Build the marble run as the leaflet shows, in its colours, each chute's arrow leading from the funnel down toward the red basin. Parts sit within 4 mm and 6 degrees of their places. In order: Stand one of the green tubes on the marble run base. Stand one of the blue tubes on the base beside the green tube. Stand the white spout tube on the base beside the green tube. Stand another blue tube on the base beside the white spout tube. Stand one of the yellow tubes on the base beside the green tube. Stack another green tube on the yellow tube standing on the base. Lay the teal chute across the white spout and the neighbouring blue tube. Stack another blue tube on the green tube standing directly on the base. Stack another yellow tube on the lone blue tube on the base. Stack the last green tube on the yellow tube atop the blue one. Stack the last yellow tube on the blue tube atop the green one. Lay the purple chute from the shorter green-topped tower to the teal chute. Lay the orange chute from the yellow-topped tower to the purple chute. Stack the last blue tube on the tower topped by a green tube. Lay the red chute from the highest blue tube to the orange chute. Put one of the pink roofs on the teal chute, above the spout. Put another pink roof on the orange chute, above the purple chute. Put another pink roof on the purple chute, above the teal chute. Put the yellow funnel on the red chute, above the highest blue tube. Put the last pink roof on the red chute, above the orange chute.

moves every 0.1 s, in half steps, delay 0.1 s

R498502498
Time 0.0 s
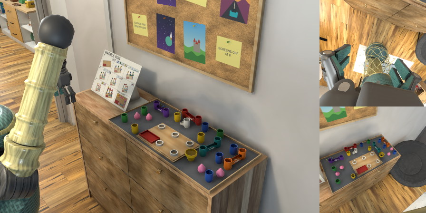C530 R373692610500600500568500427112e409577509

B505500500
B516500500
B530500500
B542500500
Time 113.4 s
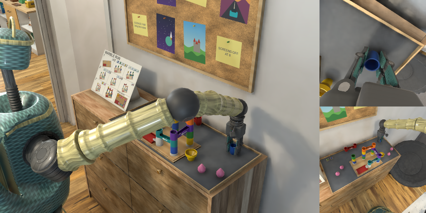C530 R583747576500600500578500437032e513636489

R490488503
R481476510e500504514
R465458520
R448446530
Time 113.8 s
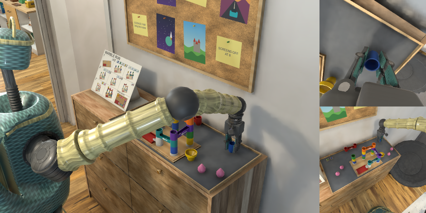C530 R581744577500600500578500437032e512635489

R435438540
R426438543e482470528
R424438545e482472528
R426440545
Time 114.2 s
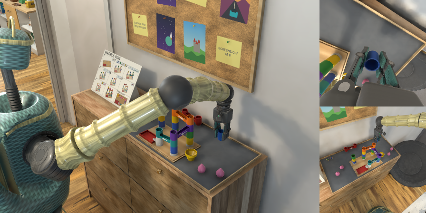C530 R567730586500600500578499437032e507625490

R426442545
R424444547
R422444547e479478538
R424446545
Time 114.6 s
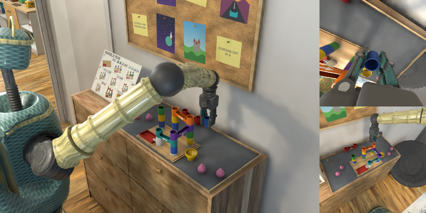C530 R550717597500600500578500437032e500614494

R424446547
R422448549
R417450550e477482544
R418454548e481488544
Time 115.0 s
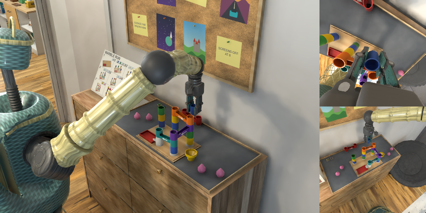C530 R533705607500600500578500437032e493606499

R422456549
R419460551
R415464552
R413470552e477494554
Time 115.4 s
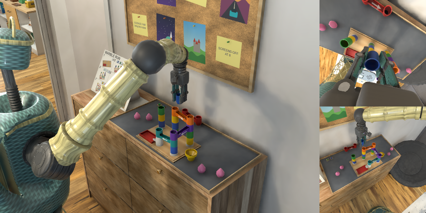C530 R516696619500600499578500437032e485599506

R413482552
R420500549
R433524540
R452540528
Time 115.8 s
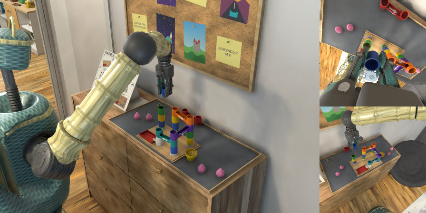C530 R498694630500600499578499437032e477595515

R476540513e514526536
R494530501
R498516496
R496504498
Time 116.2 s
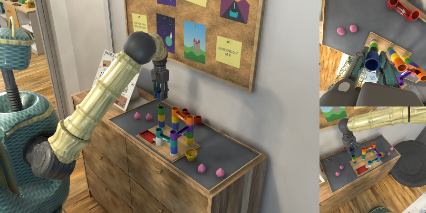C530 R493701633500600499578500437032e476596521

hold
hold
hold
hold
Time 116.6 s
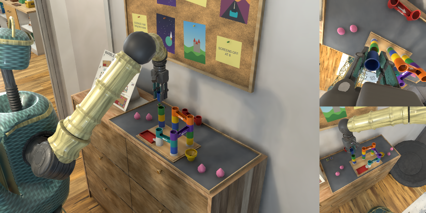C530 R493701633500600499578500437032e476596521

hold
hold
R500514496
R501530494
R501542494
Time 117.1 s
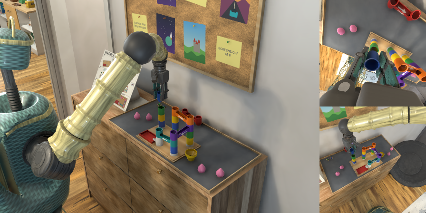C530 R493702633500600499578500437032e477596521

R501546494
R498536496
R498524498
R498516498e518524516
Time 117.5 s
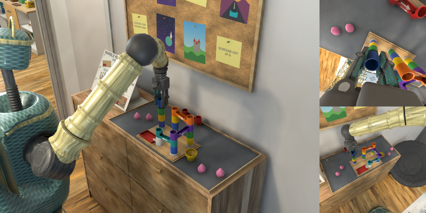C530 R494711632500600499578500437032e478599523

R498512498
R498508498
hold
hold
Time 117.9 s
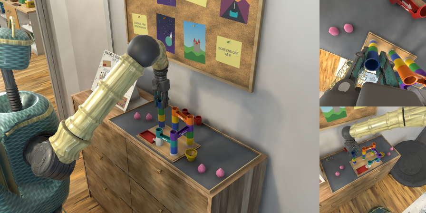C530 R494713632500600500578500437032e480600523

hold
R498502498500500500520
R498500498
hold
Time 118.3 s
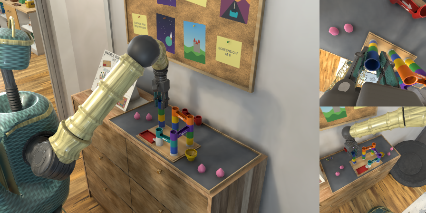C530 R494714632499600500578500437040e480600523

R496496500
R496486500
R498474500
R498456500
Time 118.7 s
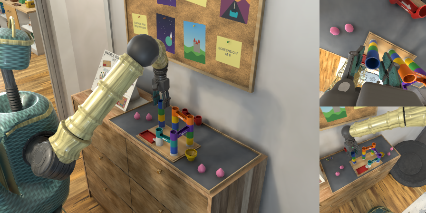C530 R494711632500600500578500437052e479599523

R500442500500496500496
R509442505500488500500
R525456511500480500500e523526509
R547484524500468500500e542550523
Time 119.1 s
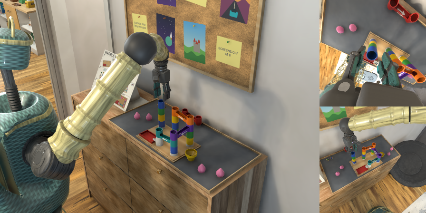C530 R496699633500600500582500442048e477597520

R566510534500456500500e550568538
R574534539502446496500e553578547
R574548539505438495500e555584545
R572554537505430491500e553586545
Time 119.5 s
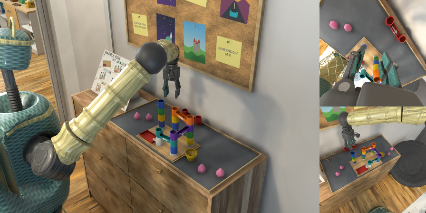C530 R510703641501600501597500475048e486607524

R570560535505428489500e547586542
R568568534503430488500e543590543
R564570534503432490500
R557572531501438492500
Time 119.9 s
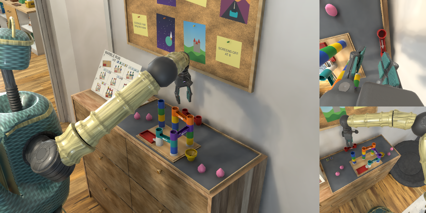C530 R526716649505600505596493528048e496623530

R549572524499446492500
R534568518499458494500
R519558510500470496500
R505542505500480496500e513552522
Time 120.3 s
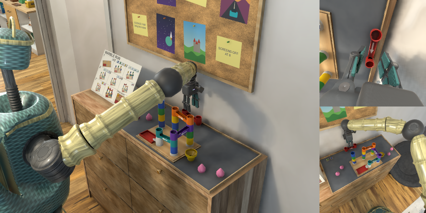C530 R537731654507600506579491561048e501637536

R500528500500490498500e508540517
R498514498
hold
hold
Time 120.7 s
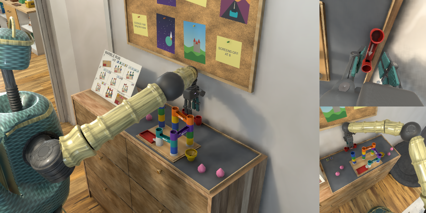C530 R537736654507600507574490566048e503642537

hold
hold
R496500500500498500500
R496500500
hold
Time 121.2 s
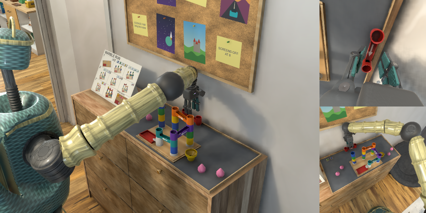C530 R537736654507600507574490567048e503642537

hold
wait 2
R498502498
hold
hold
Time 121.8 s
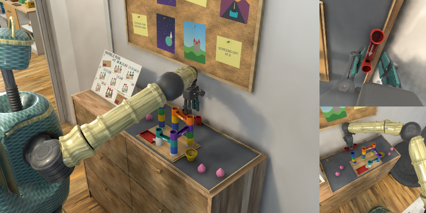C530 R537736654507600507574490567048e503642537

hold
R498512498
R496526498500502498500
R496544500
R496552500
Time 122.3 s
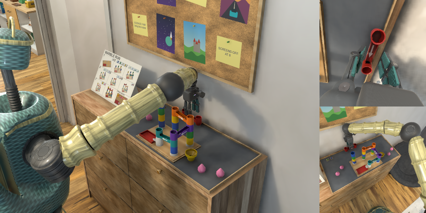C530 R537739654508599507574490566048e503642537

R498542498
R498522498502502500460
R498510498502502500460
R498504498500500500460
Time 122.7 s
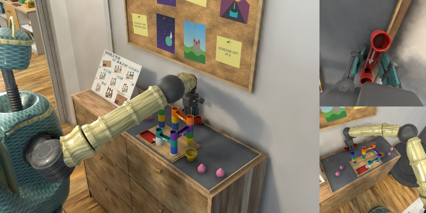C530 R537748654508599507575490566048e504646539

R498502500500500500468
R498504500500500500500
hold
hold
R496490498e503520510
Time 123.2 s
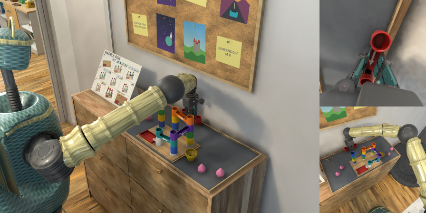C530 R537748654507599507575490566022e504646539

R495474495
R490446487
R481424477
R473410471e495464475
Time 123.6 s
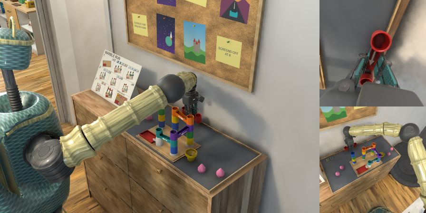C530 R536742653508599507575490566022e504643537

R472408464e495464471
R471410460498500502500e493462471
R467410458496500503500e493466471
R463410455495500505500
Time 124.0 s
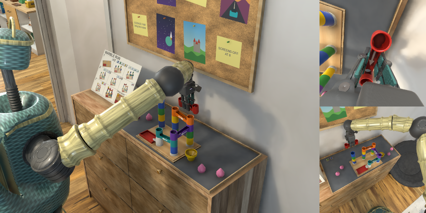C530 R530720645508599507575490566022e501627523

R461414453493500507500
R460418449493500507500
R456424446493500507500e494476469
R456436446493500507500e497484471
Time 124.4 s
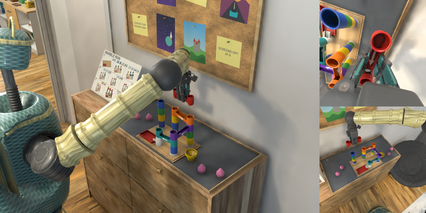C530 R523703636504600504575494566022e499619515

R462452451
R470474462496500503500
R479490475
R489500489
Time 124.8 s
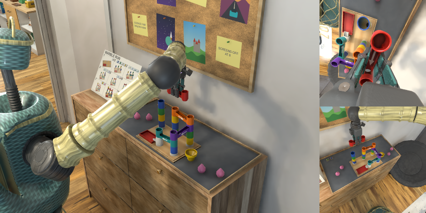C530 R515693625501600501575499566022e497613505

hold
hold
hold
hold
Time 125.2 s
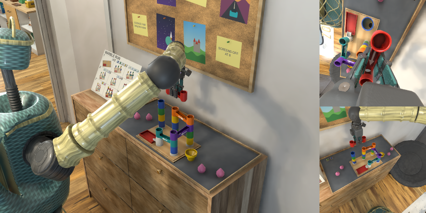C530 R514692624500600500575500566022e497613504

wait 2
R488490497
R477480493
R461478491
R451488490
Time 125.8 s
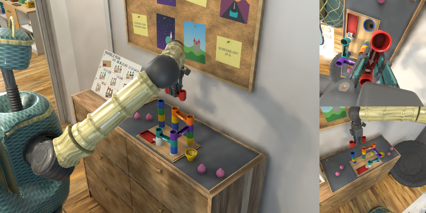C530 R512691623500600500575500566022e496611503

R457522491e506512513
R471556492e518528518
R486566496
R494554497
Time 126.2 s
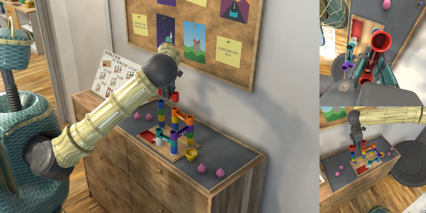C530 R503695622501600500575500566022e496610502

R496536498
R496520500
R496514500
R498512498
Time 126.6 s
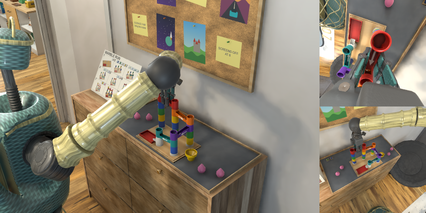C530 R503704622500600500575500566022e497613504

R498508498
hold
hold
hold
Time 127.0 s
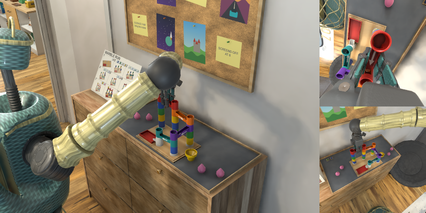C530 R503705622500600501575499566022e498613504

hold
R496504498500500500522
R498500498
R498500500
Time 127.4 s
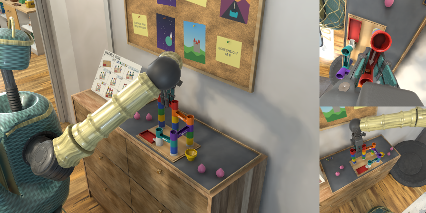C530 R503705622500600501575499566023e498613503

R498496500
R496488500
R496472500
R494450503e498500516
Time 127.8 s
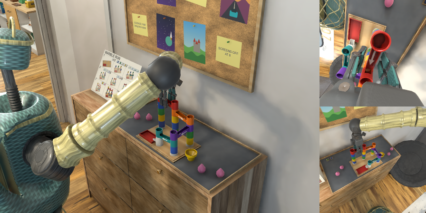C530 R503704622500600501575500566044e497612503

R486432512498500500511e491494521
R474434529
R460454548
R450484564
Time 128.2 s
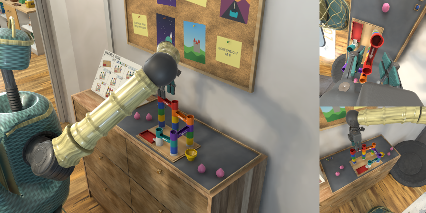C530 R500691625500600500575500566055e494609505

R443514572e485516591
R443540572
R448554566502498500500
R453564559
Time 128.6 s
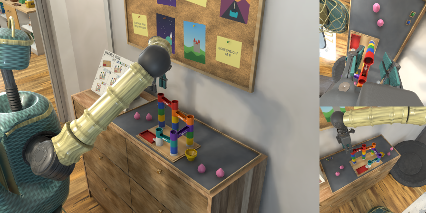C530 R489692640500600499575500566055e489608521

R455572553502500500500
R462582546e499550576
R467588540e504556569
R474592531e504556563
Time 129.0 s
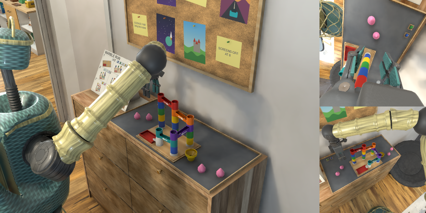C530 R479710654500600499575501566055e486616539

R479592524e505554557
R484586514e508552547
R491574505e510548535
R498552500e511540526
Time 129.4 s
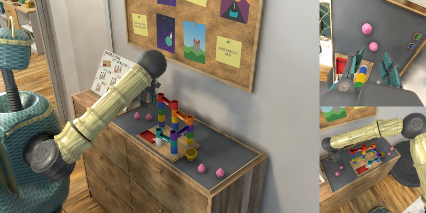C530 R475727659500600499575501566055e486622547

R498530498
R498514498
hold
R498500498
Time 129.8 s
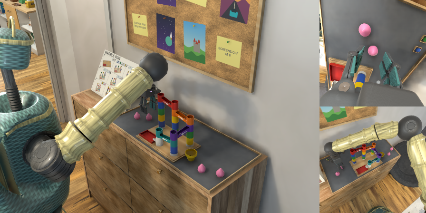C530 R475735659500600500575500566055e487626549

hold
hold
hold
hold
R498514500
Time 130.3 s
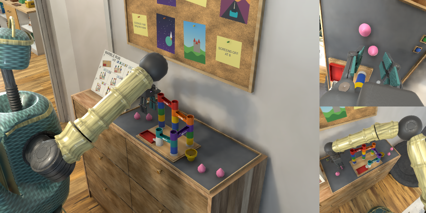C530 R475735659500600500575500566055e487626549

R498528500
R496544500
R496552498
R496542498
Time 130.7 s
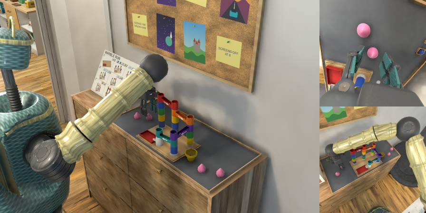C530 R475741659500600500575500566055e487628551

R498524500500500500460e508534515
R498512498500500500460e509528511
R500506498500500500460e507522509
R500500498500500498461e505518509
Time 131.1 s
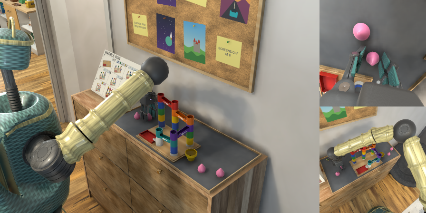C530 R474748659500600500575501566039e488631552

Re503518508
R496500500
hold
hold
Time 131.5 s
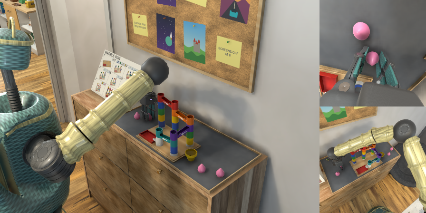C530 R474748659500600500575500566034e488632553

hold
R498488498
R498472498
R498444498
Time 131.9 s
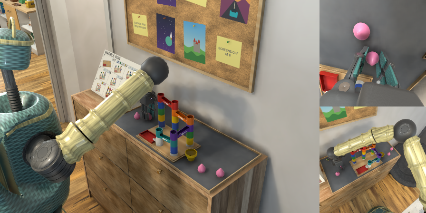C530 R474746659500600500575500566034e488631552

R498422500
R498408500e498480486
R498402498e498480486
R498400498e494478485
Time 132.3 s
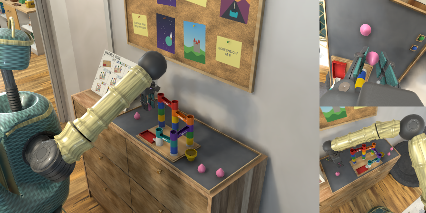C530 R475728659501600500575500566034e486624548

R497400496
R502402482
R506408465
R511420445e512480449
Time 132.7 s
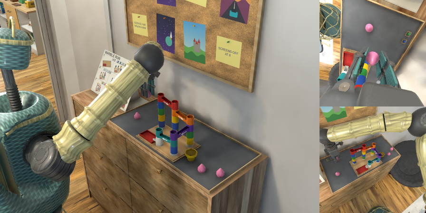C530 R475706656501600500575500567034e483614541

R517430429
R520446416500500502500
R519460410
R520474404e527496425
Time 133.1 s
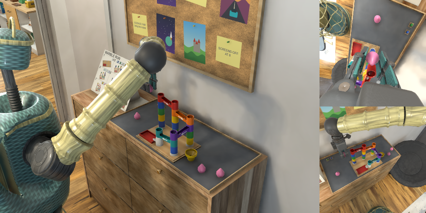C530 R479692640500600501575499567034e485606523

R522484402e529502423
R524496400e527506423
R524508400e525512424
R522522402e527520429
